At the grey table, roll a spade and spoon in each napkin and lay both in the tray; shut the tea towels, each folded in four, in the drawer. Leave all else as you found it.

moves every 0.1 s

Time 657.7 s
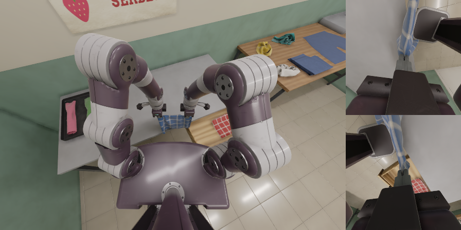C562 R521658330500600500501500600004e536543293 L480658331500600500499500400002e468538301 E500562

hold
hold
hold
B499499500
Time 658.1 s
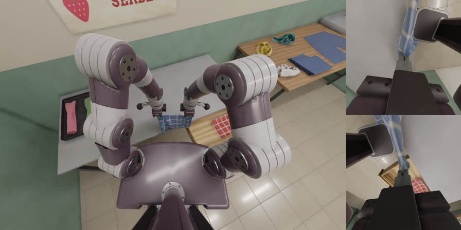C562 R521658330500600500501500600004e536543293 L480658331500600500499500400002e468538301 E500562

B497495502
B493489506
B488482510
B484475512
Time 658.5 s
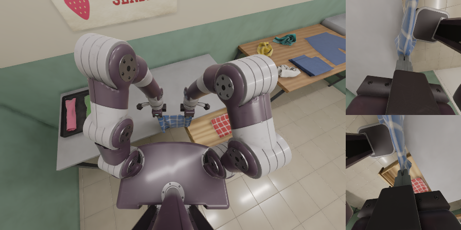C562 R522658330500600500501500600004e536543293 L480658330500600500499500400002e468538301 E500562

B480469515
B477464518
B474459521
B471453524
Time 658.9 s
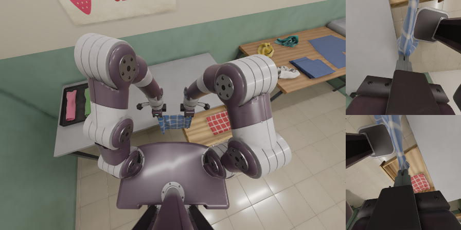C562 R522658330500600500501500600004e534543294 L480658330500600500499500400002e466538302 E500562

B469450525
B467446527
B465443528
B463441529
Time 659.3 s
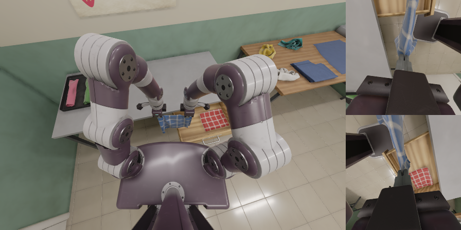C562 R522658330500600500501500600004e533543295 L480658330500600500499500400002e465538303 E500562

B463441530
B464441530
B464441530
B464443528
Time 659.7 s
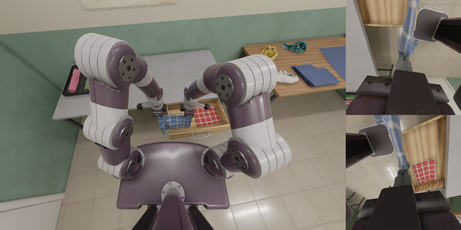C562 R521658331500600500501500600004e533543295 L480658331500600500499500400002e465538304 E500562

B465444528
B467446527
B469450525
B471454523
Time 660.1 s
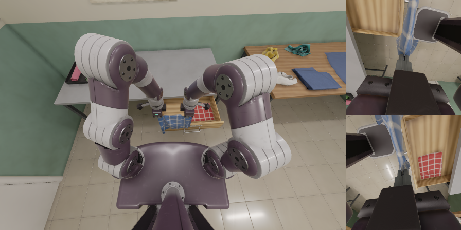C562 R521658331500600500501500600004e533543295 L479658331499600500499500400002e465538303 E500562

B474459520
B478465518
B481470515
B485476512
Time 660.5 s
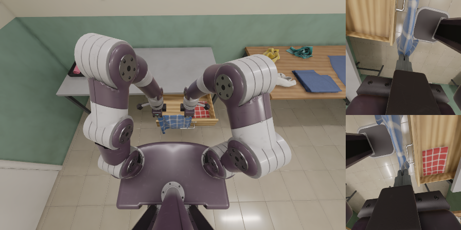C562 R521658331500600500501500600004e534543294 L479658331499600500499500400002e466538302 E500562

B489483509
B493489506
hold
hold
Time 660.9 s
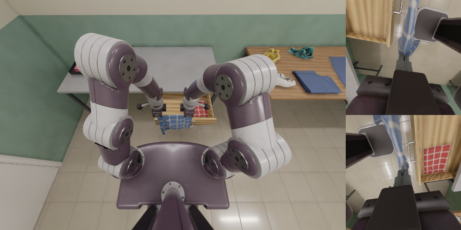C562 R521658331500600500501500600004e535543293 L479658331499600500499500400002e467538301 E500562

hold
R499500500 L499500500
R501504498e500505500 L501504499e500505500
R501512498e500513499 L501512498e500513500
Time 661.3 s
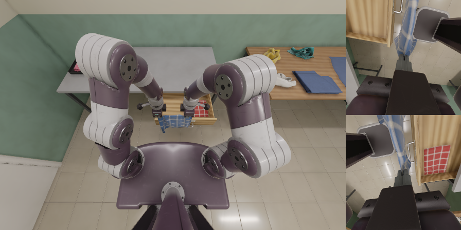C562 R522658330500600500501500600004e536543293 L480658331500600500499500400002e468538301 E500562

R500519499e500519500 L500519498e500519500
R500524500e499522503 L500524499e501523503
R500524499e499523503 L500524500e501523503
R500522499e500522500 L500522500e500522501
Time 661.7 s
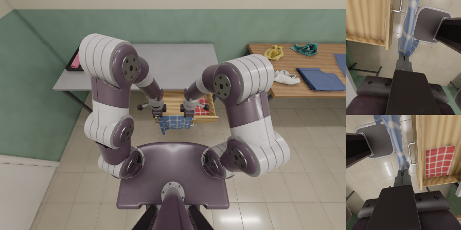C562 R522660330500600500501500600004e535543294 L480659331500600500499500400002e468538302 E500562

R500521499e500522500 L500521499e500521500
R500519499e500520500 L500519498e500520499
R500518499e500520499 L500518499e499519499
R500514499e501518496 L499514499e498517496
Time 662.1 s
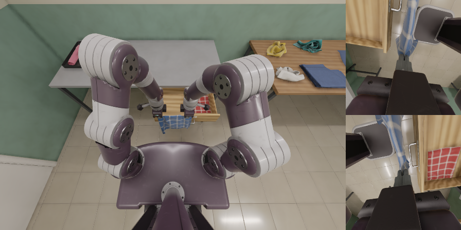C562 R522659330500600500501500600004e535543294 L480659331500600500499500400002e468538302 E500562

R500508499e502512496 L499508499e498511495
hold
hold
hold
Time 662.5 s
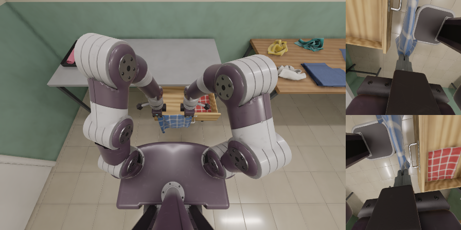C562 R522658331500600500501500600004e536544293 L479658331500600500499500400002e468538301 E500562

hold
hold
R499500500 L500500500
R497506504 L497507505
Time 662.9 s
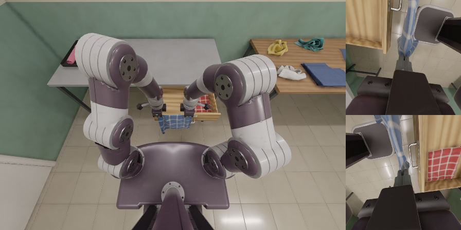C562 R521658331500600500501500600004e536544293 L479658331500600500499500400002e468538301 E500562

R495514510 L494514512
R495519516500501500500 L493519518500501500500
R495520520 L493520522
R497519523 L496519523
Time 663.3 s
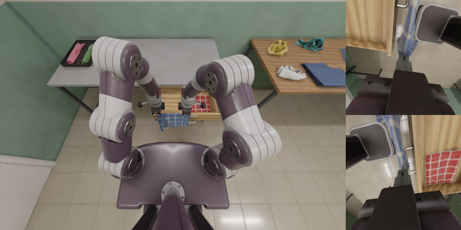C562 R519667338500600499502501600004e533550302 L477667339500600499498499400002e468545311 E500562

R500516524 L499516524
R501514526 L500514526
R501513528 L500513528
R501513529 L501513529
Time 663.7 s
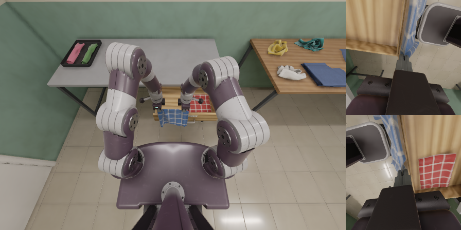C562 R519674351500600499502501600004e531558312 L477674351500600499498499400002e468553320 E500562

R500512529 L501512529
R500511529 L500511529
R501511530 L500511530
R501511530 L500511529
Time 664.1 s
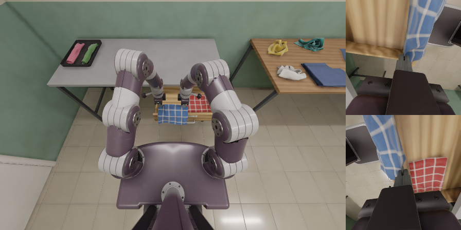C562 R520679364500600499502501600004e531566321 L477679365500600499498499400002e468562327 E500562

R501510529 L500510528
R501508524 L500507524
R500505518 L500505518
R500502509 L500502509
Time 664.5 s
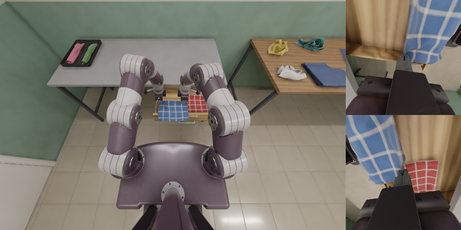C562 R520683373500600499502501600004e531574327 L477683374500600499498499400002e468570332 E500562

R500500502 L500500502
hold
hold
hold
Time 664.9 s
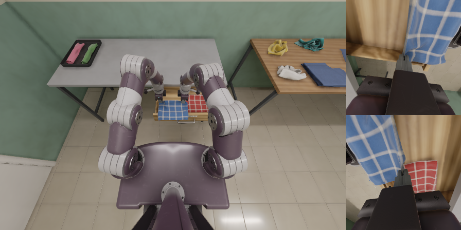C562 R520683374500600500502500600004e531575327 L477683375500600500498500400002e468570333 E500562

hold
hold
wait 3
R500499505 L500499505
R500500511 L500500511
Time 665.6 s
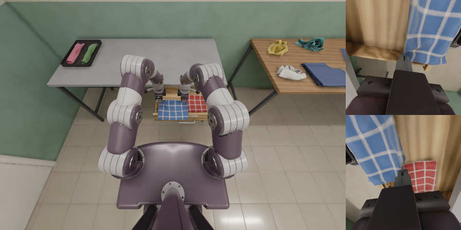C562 R520683376500600500502500600004e531575328 L477683377500600500498500400002e468571333 E500562

R500500517 L500501516
R500501520 L499501520
R500501521 L499500522
R500500521 L500500521
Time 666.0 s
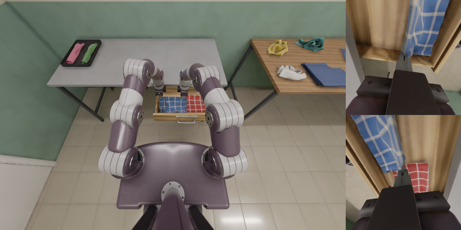C562 R520684384500600499502501600004e532581332 L477683385500600499498499400002e467577336 E500562

R500500517 L500500517
R499500512 L499500513
R499499506 L499499507
R500498502
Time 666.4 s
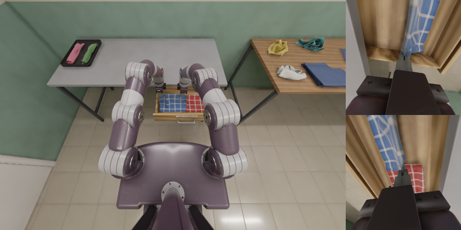C562 R519684389500600500502500600004e532585334 L477684390500600500498500400002e467581338 E500562

hold
hold
hold
R500504503501500500500 L501503503501500500500
R500508507502500500500 L501508507502500499500
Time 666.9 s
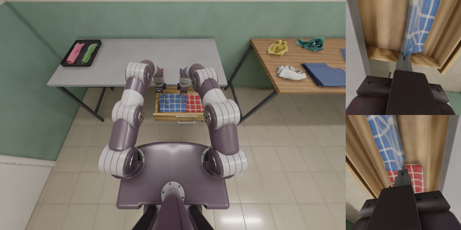C562 R519685390500600500502500600004e532586335 L477684391500600500498500400002e467582338 E500562

R501512510503500500500 L501512510503500499500
R501514511503499500500 L500515511503500500500
R501516511503499501500 L500516511503500500500
R501517510503500501500 L500516511503500499500
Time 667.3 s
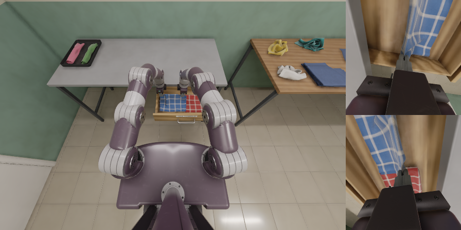C562 R520691395499600504501496600004e532594337 L477691396500600504498504400002e467590340 E500562

R500517510505500501500 L500517510505500499500
R500517509506500501500 L500517509507499499500
R501517507507500501500 L500516507507499499500
R501516505507500501500 L500516505507500499500
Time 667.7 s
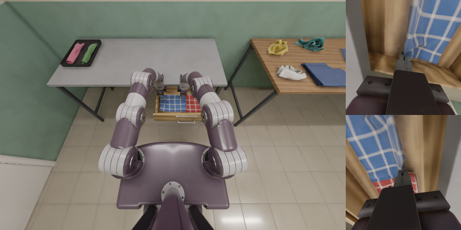C562 R520699399498599511501489599004e532600338 L477699400502599511499511401002e467596341 E500562

R500515503505500501500 L500515503505500499500
R500513502 L500513502503500499500
R500511501502500500500 L500511500502500500500
R500508499502500500500 L500509499
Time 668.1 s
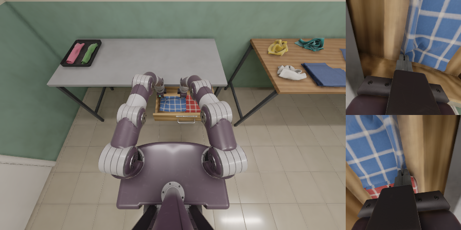C562 R520705401497599516502484599004e532605338 L477706401503599516499517401002e466600342 E500562

R500504498 L500504499501500500500
hold
hold
hold
R500499500501500500511 L500499500500500500513
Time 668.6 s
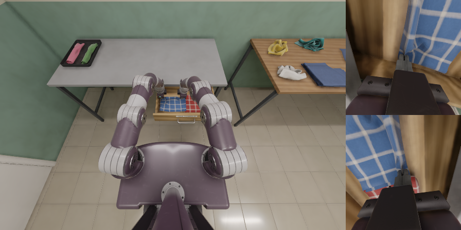C562 R520707401497598517502483599004e532606338 L477707401503598517499517402002e466601342 E500562

L500498501501500500500
R500498501502500501516 L500497501503500500523
R501497502504500501500 L500497502504500499500
R501496503505500501500 L500496503504500499500
